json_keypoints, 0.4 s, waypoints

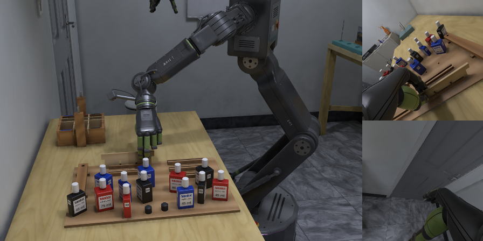R 424 52 386, 0 0 -100, 100 0 0, 96, tips 15 -12 123, 21 106 124, 4 106 125, -13 107 122, -28 104 102. L 175 788 47, -3 6 -100, 51 -86 -7, 1, tips 15 -38 124, 24 -54 126, 6 -55 125, -10 -40 66, -21 -39 60. Base. Camera -342 1798 611, 34 -86 -37, -93 -36 0
{"right": {"points": [424.0, 52.1, 505.6, 365.8, 51.9, 385.7, 481.8, 51.9, 385.5], "thumb": [15.0, -12.0, 123.1], "index": [21.1, 105.7, 124.2], "middle": [4.0, 106.3, 125.3], "ring": [-12.5, 106.7, 121.6], "little": [-28.1, 104.4, 102.2]}, "left": {"points": [178.7, 780.9, 167.2, 180.5, 779.3, 46.7, 169.8, 797.6, 48.2], "thumb": [15.1, -37.8, 124.5], "index": [23.8, -53.7, 125.6], "middle": [6.5, -54.6, 125.1], "ring": [-9.7, -40.3, 66.0], "little": [-20.9, -39.2, 59.7]}, "base": [0.0, 0.0, 0.000]}

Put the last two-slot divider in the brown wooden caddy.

{"right": {"points": [423.4, 52.0, 505.7, 365.4, 51.9, 385.7, 481.4, 51.9, 385.7], "thumb": [14.9, -12.0, 123.1]}, "left": {"points": [177.1, 781.9, 183.3, 180.2, 779.9, 62.9, 170.1, 797.1, 64.0], "thumb": [16.1, -50.9, 120.5], "index": [22.7, -48.0, 123.7], "middle": [6.3, -49.6, 122.9], "ring": [-9.6, -40.2, 60.7], "little": [-20.1, -39.3, 54.5]}, "base": [0.2, -0.2, 0.000]}
